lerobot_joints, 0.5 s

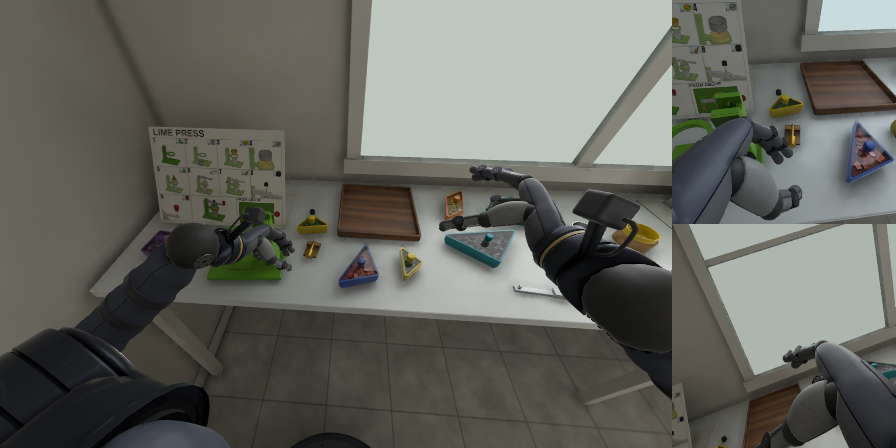R joints 51 41 -44 138 22 -66 106, 497 -32 1199, 37 81 -45, 92 -25 30, 96, tips 15 -12 123, 24 105 124, 6 106 125, -10 40 67, -21 39 60. L joints -14 46 14 142 42 -78 72, 417 276 989, 22 -52 -83, -86 -50 9, 34, tips 15 -22 124, 24 -71 125, 7 -71 125, -10 -40 66, -21 -39 60. Torso joints 733. Base. Camera 126 32 1448, 66 28 -69, 39 -92 0
{"right_j1.pos": 50.6, "right_j2.pos": 41.3, "right_j3.pos": -44.4, "right_j4.pos": 138.4, "right_j5.pos": 22.3, "right_j6.pos": -65.7, "right_j7.pos": 106.4, "right_grip.pos": 100, "right_thumb_x.pos": 15.0, "right_thumb_y.pos": -12.3, "right_thumb_z.pos": 123.0, "right_index_x.pos": 23.7, "right_index_y.pos": 105.4, "right_index_z.pos": 124.3, "right_middle_x.pos": 6.1, "right_middle_y.pos": 106.3, "right_middle_z.pos": 125.3, "right_ring_x.pos": -10.0, "right_ring_y.pos": 40.1, "right_ring_z.pos": 66.6, "right_little_x.pos": -21.1, "right_little_y.pos": 39.4, "right_little_z.pos": 59.6, "left_j1.pos": -13.7, "left_j2.pos": 45.8, "left_j3.pos": 14.0, "left_j4.pos": 141.5, "left_j5.pos": 41.6, "left_j6.pos": -77.8, "left_j7.pos": 72.4, "left_grip.pos": 35, "left_thumb_x.pos": 15.0, "left_thumb_y.pos": -22.5, "left_thumb_z.pos": 124.1, "left_index_x.pos": 23.6, "left_index_y.pos": -71.4, "left_index_z.pos": 125.4, "left_middle_x.pos": 6.5, "left_middle_y.pos": -71.4, "left_middle_z.pos": 124.9, "left_ring_x.pos": -10.0, "left_ring_y.pos": -40.1, "left_ring_z.pos": 66.3, "left_little_x.pos": -21.4, "left_little_y.pos": -39.2, "left_little_z.pos": 59.9, "t1.pos": 733.0, "forward.pos": 0.0, "left.pos": 0.0, "turn_left.pos": 0.0}

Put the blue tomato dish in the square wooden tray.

{"right_j1.pos": 50.6, "right_j2.pos": 41.3, "right_j3.pos": -44.4, "right_j4.pos": 138.4, "right_j5.pos": 22.4, "right_j6.pos": -65.7, "right_j7.pos": 106.4, "right_grip.pos": 100, "right_thumb_x.pos": 14.9, "right_thumb_y.pos": -12.0, "right_thumb_z.pos": 123.1, "right_index_x.pos": 23.1, "right_index_y.pos": 105.6, "right_index_z.pos": 124.3, "right_middle_x.pos": 5.9, "right_middle_y.pos": 106.3, "right_middle_z.pos": 125.3, "right_ring_x.pos": -10.1, "right_ring_y.pos": 40.2, "right_ring_z.pos": 66.8, "right_little_x.pos": -21.6, "right_little_y.pos": 39.3, "right_little_z.pos": 59.5, "left_j1.pos": 19.9, "left_j2.pos": 40.7, "left_j3.pos": -22.5, "left_j4.pos": 130.9, "left_j5.pos": 28.5, "left_j6.pos": -87.1, "left_j7.pos": 68.4, "left_grip.pos": 36, "left_thumb_x.pos": 15.2, "left_thumb_y.pos": -22.2, "left_thumb_z.pos": 124.1, "left_index_x.pos": 23.6, "left_index_y.pos": -71.5, "left_index_z.pos": 125.4, "left_middle_x.pos": 6.5, "left_middle_y.pos": -72.1, "left_middle_z.pos": 125.2, "left_ring_x.pos": -10.0, "left_ring_y.pos": -40.2, "left_ring_z.pos": 66.4, "left_little_x.pos": -21.2, "left_little_y.pos": -39.4, "left_little_z.pos": 60.0, "t1.pos": 733.0, "forward.pos": 0.0, "left.pos": 0.0, "turn_left.pos": 0.0}
